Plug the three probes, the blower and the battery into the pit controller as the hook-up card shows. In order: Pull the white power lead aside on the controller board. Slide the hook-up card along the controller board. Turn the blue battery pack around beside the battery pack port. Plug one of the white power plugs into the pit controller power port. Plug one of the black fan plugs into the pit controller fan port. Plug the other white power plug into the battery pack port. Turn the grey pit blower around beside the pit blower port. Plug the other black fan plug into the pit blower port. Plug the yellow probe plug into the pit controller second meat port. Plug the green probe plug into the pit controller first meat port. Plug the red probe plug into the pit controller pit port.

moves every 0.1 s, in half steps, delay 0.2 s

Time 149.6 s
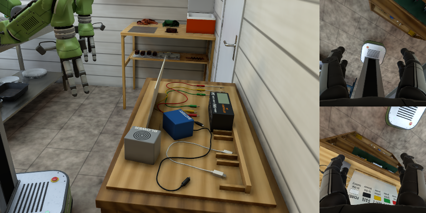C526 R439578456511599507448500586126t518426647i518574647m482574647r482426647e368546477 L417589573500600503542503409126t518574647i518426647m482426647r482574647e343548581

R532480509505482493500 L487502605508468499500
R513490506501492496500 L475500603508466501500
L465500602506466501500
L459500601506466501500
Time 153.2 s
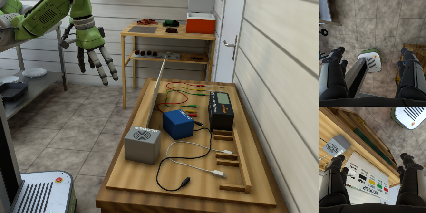C526 R456572454516598512436501577126t518426647i518574647m482574647r482426647e384544472 L386590650485598511598516490126t518574647i518426647m482426647r482574647e350549586

B554485471
B557483469
B559482468
B559483468
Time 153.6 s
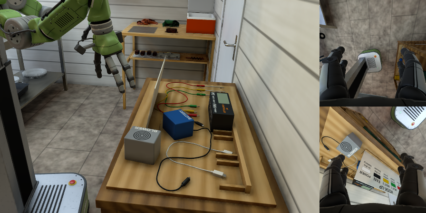C526 R472573441517598511442501581126t518426647i518574647m482574647r482426647e402544464 L418590642486598512597517482126t518574647i518426647m482426647r482574647e377549581

B559483468
B557483469
B554484470
B550486473
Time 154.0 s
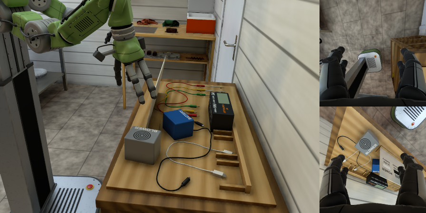C526 R489573425518598510450501586126t518426647i518574647m482574647r482426647e420544454 L453591629487598514595517473126t518574647i518426647m482426647r482574647e407549573

B545487475
B539489479
B532491483
B524494488
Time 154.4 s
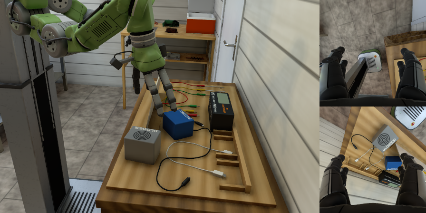C526 R501573410518598508456500590126t518426647i518574647m482574647r482426647e434544445 L481591616488598515593517466126t518574647i518426647m482426647r482574647e429549564

B515496492
B507498496
hold
hold
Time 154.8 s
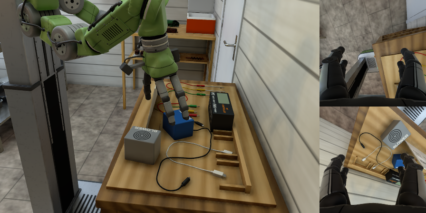C526 R507573403518598508459500591126t518426647i518574647m482574647r482426647e439544442 L494590610488598515591517463126t518574647i518426647m482426647r482574647e438549561

hold
hold
hold
hold
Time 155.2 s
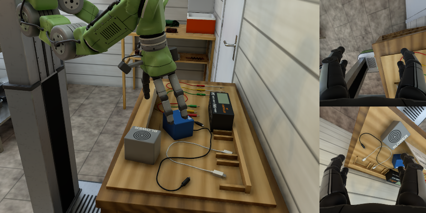C526 R505572403519598507459501591126t518426647i518574647m482574647r482426647e439544442 L492590610489598515591516463126t518574647i518426647m482426647r482574647e438549561

hold
hold
hold
R505504506500504500500t500505500i500495500m500495500r500505500
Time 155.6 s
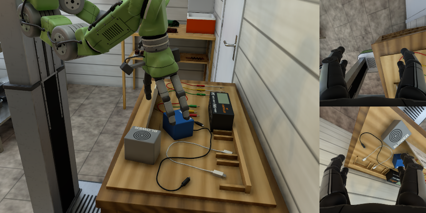C526 R506573403518598508459501591126t518426647i518574647m482574647r482426647e440544442 L494591610488598515591517463126t518574647i518426647m482426647r482574647e438549561

R517514512499510503500t500510500i500490500m500490500r500510500
R536532522498518505500t500512500i500489500m500489500r500511500e519514506
R551546530497526508500t500510500i500489500m500489500r500511500
R565556541497532508500t500507500i500489500m500489500r500511500
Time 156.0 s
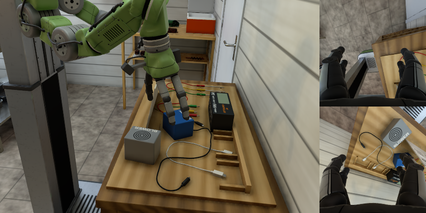C526 R508575405518598506464500593117t518434647i518566647m482566647r482434647e442546442 L493590610488598515591517463126t518574647i518426647m482426647r482574647e438549561

R572560545497536508500t500505500i500489500m500489500r500511500
R574564545497538508500t500505500i500489500m500489500r500511500
R576564545498540510500t500506500i500489500m500489500r500511500
R577564546500540509500t500507500i500489500m500489500r500511500
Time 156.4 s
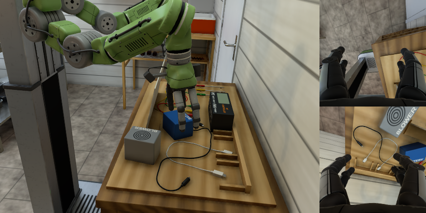C526 R522587413511599501486500599094t518443647i518553647m482553647r482447647e451552443 L493590610488598515591517463126t518574647i518426647m482426647r482574647e438549561

R577564546502538508500t500508500i500489500m500489500r500511500
R579564545502538508500t500509500i500489500m500489500r500511500
R578562544502538508500t500509500i500488500m500488500r500512500
R572558540501536506500t500509500i500488500m500488500r500512500
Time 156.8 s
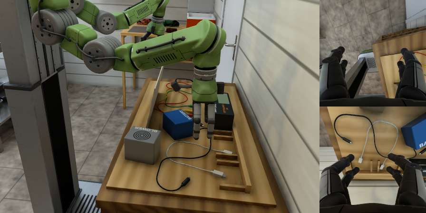C526 R538601422503600499514500599072t518452647i518540647m482540647r482460647e466553445 L493590610488598515591517463126t518574647i518426647m482426647r482574647e438550561

R563552536503532505500t500509500i500487500m500487500r500513500
R544536525502522504500t500512500i500488500m500488500r500512500
R526522516503514501500t500512499i500494499m500494499r500506499
R510510506t500513499i500495499m500495499r500505499
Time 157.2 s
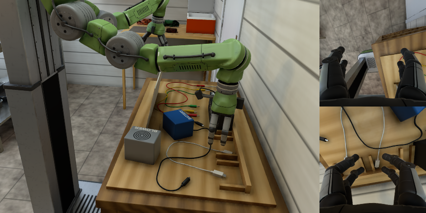C526 R553613430496600501537501593047t518463647i518526647m482526647r482474647e480547446 L493591610488598515591517463126t518574647i518426647m482426647r482574647e438549561

Rt500502499i500495499m500495499r500505499
R497498499499500498500t500507497i500484495m500484495r500516495
Rt500503500i500499500m500499500r500501500
Rt500503501i500503501m500503501r500497501
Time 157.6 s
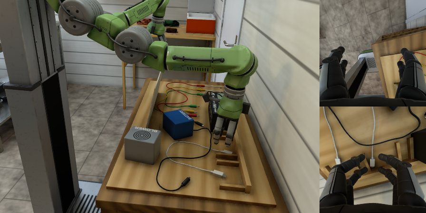C526 R555615431496600502541500591028t518474646i518519646m482519646r482481646e482546446 L493590610488598515591517463126t518574647i518426647m482426647r482574647e438549561

Rt500501502
Rt500499500i500501500m500501500r500499500
Rt500508498i500488496m500488496r500512496
Rt500502500i500501500m500501500r500499500
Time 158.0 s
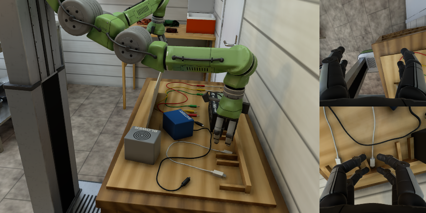C526 R555615431497600501541500591024t518478647i518518646m482518646r482482646e482546446 L493591610488598515591517463126t518574647i518426647m482426647r482574647e438549561

Rt500504499i500497499m500497499r500503499
R496496500t500498501i500507502m500507502r500493502
hold
R496496500
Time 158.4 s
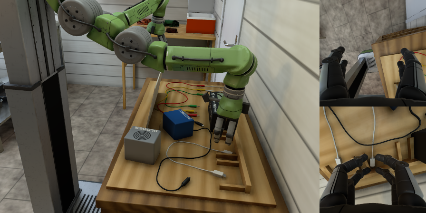C526 R555615431497600501541500591016t518482645i518515645m482515645r482485645e481546446 L493590610488598515591517463126t518574647i518426647m482426647r482574647e438549561

hold
R497498499
hold
R498504501
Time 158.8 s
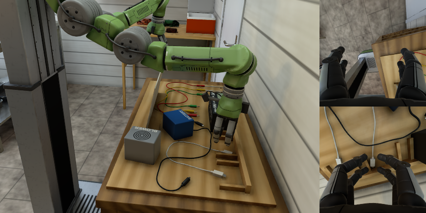C526 R555614431497600501541500591022t518481646i518519646m482519646r482481646e481546446 L493590610488598515591517463126t518574647i518426647m482426647r482574647e438549561

R499512503500502500500
R500524504500504500500
R499532507502504499500
R498532505502504499500
R499526503
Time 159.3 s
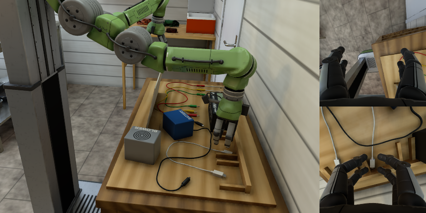C526 R555618432496600501543500590022t518481646i518519646m482519646r482481646e482546446 L493590610488598515591517463126t518574647i518426647m482426647r482574647e438549561

R498520501
R499514503
R496514506r500497502
R496514511500500500500r500495502
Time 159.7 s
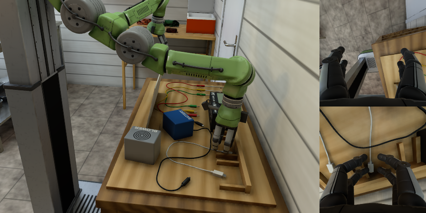C526 R556623433497600502544500590022t518481646i518519646m482519646r482484645e483546446 L493590610488598515591517463126t518574647i518426647m482426647r482574647e438549561

R496514518r500495503
R495518521r500496503
R494520523
R493522521r500499503
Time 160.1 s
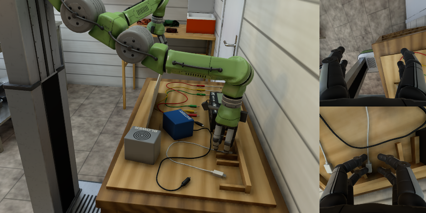C526 R557623435499600501544500590022t518481646i518519646m482519646r482479645e483546447 L493590610488598515591517463126t518574647i518426647m482426647r482574647e438549561

R491524518r500500503
Rr500502503
hold
Rr500502503
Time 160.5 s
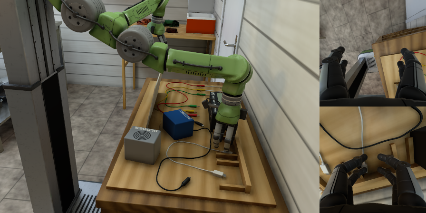C526 R558623438499600499544501590022t518481646i518519646m482519646r482477646e484546449 L493590610488598515591516463126t518574647i518426647m482426647r482574647e438550561

hold
Rr500491505
Rr500488505
Rr500485505
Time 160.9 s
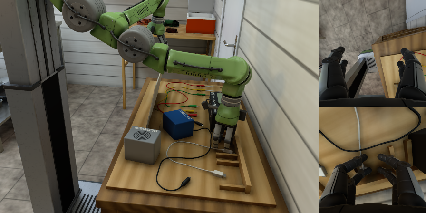C526 R557625439498600501544500590022t518481646i518519646m482519646r482490645e484546449 L493591611488598515591517463126t518574647i518426647m482426647r482574647e438550561

Rr500483504
Rr500481504
Rr500480504
Rr500479504
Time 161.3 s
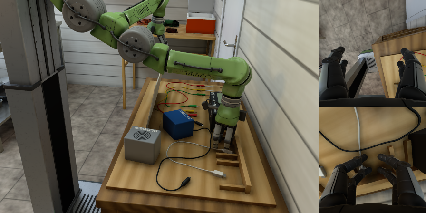C526 R557625439498600501543500590022t518481646i518519646m482519646r482490645e484546449 L493591611488598515591517463126t518574647i518426647m482426647r482574647e438549561

Rr500481504
Rr500486504
R492502493t500504500i500496500m500496500r500499502
R493494495r500502501
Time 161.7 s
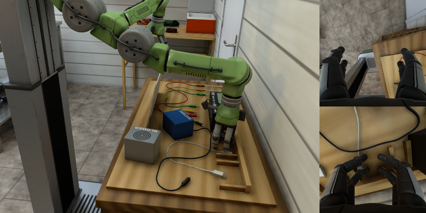C526 R557625439498600501543500590022t518481646i518519646m482519646r482484646e484546449 L493591611488598515591517463126t518574647i518426647m482426647r482574647e438549561

R491486496501504502500t500504500
R488478495502506504500i500497499m500497499r500504498
R478480491505512506500t500508497i500488496m500488496r500514494
R466486486508520512500t500514494i500480491m500480491r500522490
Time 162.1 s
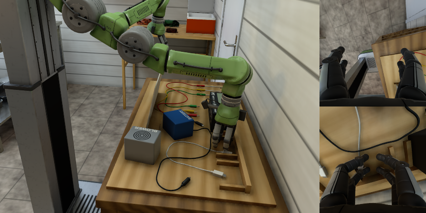C526 R556623438497600501545500589014t518485646i518515646m482515646r482486647e483547449 L493590610488598515591517463126t518574647i518426647m482426647r482574647e438549561

R461494484507522514500t500501500i500500501m500500501r500500501
R469494487506518513500t500502500i500498500m500496499r500502500
R480498492t500494503i500508504m500506503r500491503
R490500498502504504500t500496502
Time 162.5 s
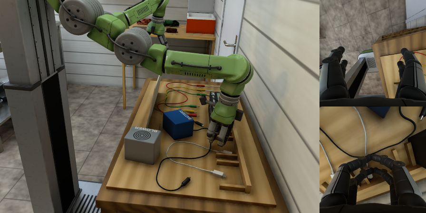C526 R550621436490599507556500583000t518491644i518507643m482509644r482494644e481547446 L493590610488598515591517463126t518574647i518426647m482426647r482574647e438549561

Rr500493502
hold
hold
R496502497
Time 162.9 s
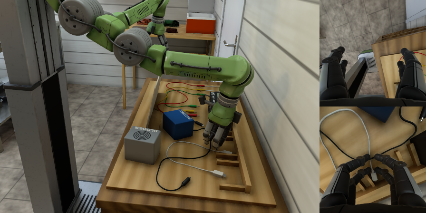C526 R549621435488599509558500581010t518487646i518513646m482513646r482487646e481547445 L493590610488598515591517463126t518574647i518426647m482426647r482574647e438549561

R496508497
R494516496
R494518496501498497500
R494516496
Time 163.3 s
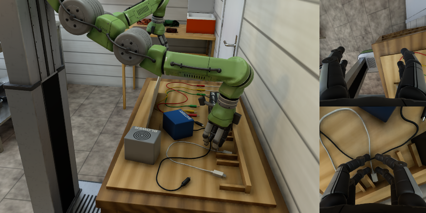C526 R548623435487599509558500581010t518487646i518513646m482513646r482487646e481547445 L493590610488598515591517463126t518574647i518426647m482426647r482574647e438549561

R496512496
R496512497
Rr500496502
Rr500495502
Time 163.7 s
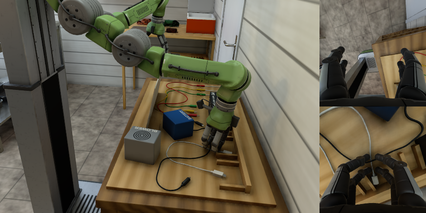C526 R548625435489599508558500582010t518487646i518513646m482513646r482490645e481548445 L493590611488598515591516463126t518574647i518426647m482426647r482574647e438549561

R497506495
Rt500503500i500498500m500498500r500498502
Rt500505500i500496500m500496500r500501501
Rt500505500i500495500r500502501
Rt500505500i500495500m500495500r500503501
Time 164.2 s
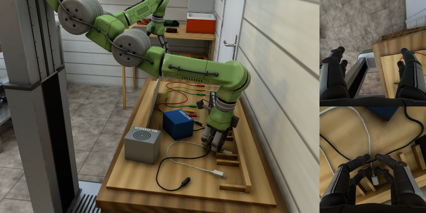C526 R548625435489599508558500581008t518488647i518512646m482513646r482490646e481548445 L493591611488598515591517463126t518574647i518426647m482426647r482574647e438549561

Rt500505500i500495500m500495500r500504501
Rt500505500i500495500m500495500r500504500
Rt500505500i500495500m500494500r500505500
Rt500506499i500493499r500506499
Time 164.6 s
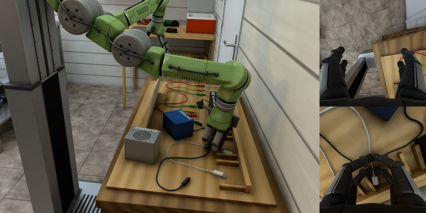C526 R548625435489599509558499582000t518494647i518508647m482511647r482492647e481548445 L493591611488598515591517463126t518574647i518426647m482426647r482574647e438549561

Rm500494500r500505500
R488508495499496503500t500505499m500493499r500504500
R479508495499490503500m500493499
R463508498499482503500m500491498
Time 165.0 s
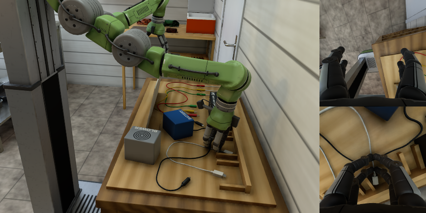C526 R548625435489599509557499582000t518495648i518507649m482510648r482496647e481548445 L493591611488598515591517463126t518574647i518426647m482426647r482574647e438549561

R452508502499476503500r500503499
R445506503502470504500m500491499
R445506501502470504500t500508496i500489495m500492496r500508496
R447506497500470504500t500512494i500484492m500487493r500514493
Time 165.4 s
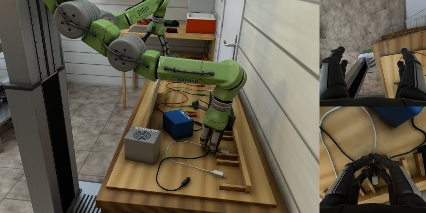C526 R543624435489599506545499589000t518495649i518508649m482508648r482496648e473554447 L493591610488598515591517463126t518574647i518426647m482426647r482574647e438549561

R451506491500470504500t500515492i500479489m500482490r500520489
R453506488500468504500
R453506486501468502500
R453506486501468502500t500514493r500519491
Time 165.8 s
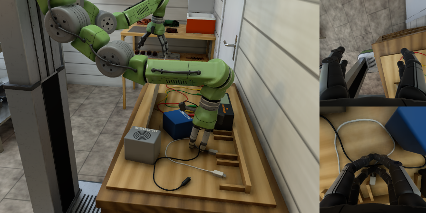C526 R533625434487599504525499597000t518497648i518507648m482507648r482497647e465558448 L493590610488598515591517463126t518574647i518426647m482426647r482574647e438549561

R454504485499472503500
R463504489499478503500
R474506493499486503500
hold
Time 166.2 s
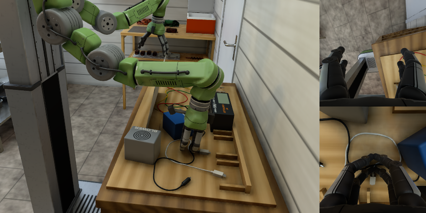C526 R525625431487599501504500600000t518497648i518507648m482508648r482497648e458561449 L493590610488598515591517463126t518574647i518426647m482426647r482574647e438549561

Rr500518490
hold
hold
hold
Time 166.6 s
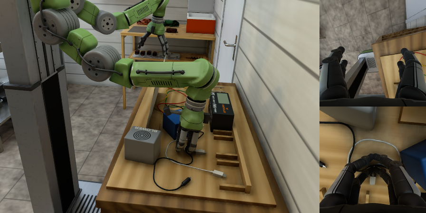C526 R524625430487599500500500600000t518497648i518507648m482508648r482497648e457562449 L493591610488598515591517463126t518574647i518426647m482426647r482574647e438549561

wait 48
Ri500479490
Rt500507496i500487493m500489494r500510494
Rt500492499i500503497m500504498r500493498
Rt500482499i500516498m500515499r500480499
Rt500485499i500518499m500518500r500478500
R495500498501498502500t500486500m500520501r500477501
Rm500517501r500482501
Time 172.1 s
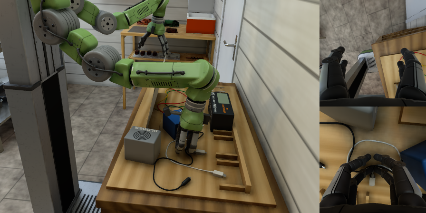C526 R524625430486599500500500600019t518482647i518518646m482515645r482486645e457562449 L493590610488598515591517463126t518574647i518426647m482426647r482574647e438549561

Rm500513501r500485501
hold
hold
Rr500495501
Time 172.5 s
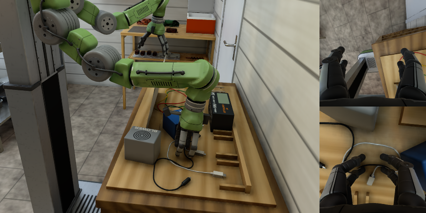C526 R523625430486599500499500600033t518476647i518525646m482529646r482471646e457561449 L493590610488598515591517463126t518574647i518426647m482426647r482574647e438549561

R500492500m500502501r500497501
R502480499m500501501r500498501
R504460500501498497500m500498501r500500501
R504444500501492493500m500495500r500505500
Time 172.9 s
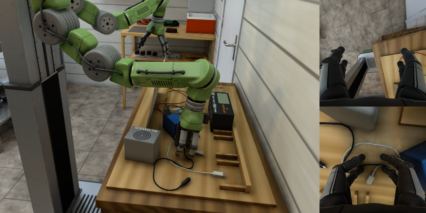C526 R524623430485599500499500600033t518476647i518525646m482531647r482468646e458561449 L493590610488598515591517463126t518574647i518426647m482426647r482574647e438549561

R504430500499480485500m500495500r500506500
R506422499502468477500m500496500r500506500
R507412501505456470500
R508404503510450466500
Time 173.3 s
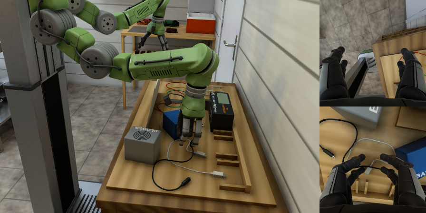C526 R526610430496600499486500599033t518476647i518525646m482526647r482473647e454559449 L493590610488598515591517463126t518574647i518426647m482426647r482574647e438549561

R503404514513446464500
R496410529515446468500
R485422550518448473500
R477432565519450475500
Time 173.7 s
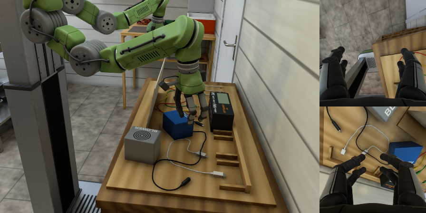C526 R527589434520597513447500585033t518476647i518525646m482525647r482475647e447557449 L493590610488598515591517463126t518574647i518426647m482426647r482574647e438549561

R472438577521450478500
R472438581521450480500
R472446586522452487500
R471454589522454491500
